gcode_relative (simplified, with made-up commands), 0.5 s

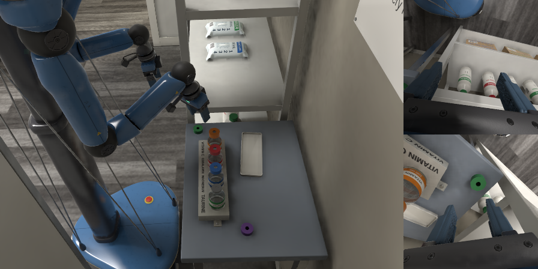R 389 17 105, 19 18 -96, -71 71 -1, 51. L 222 229 93, 15 0 -99, 0 100 0, 94. Base. Camera 390 -888 962, 0 68 -73, 100 -5 -4

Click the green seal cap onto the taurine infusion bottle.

T1 G91 G1 X-9.0 Y15.5 Z-53.7 A-0.3 B0.5 C4.5 S51.5
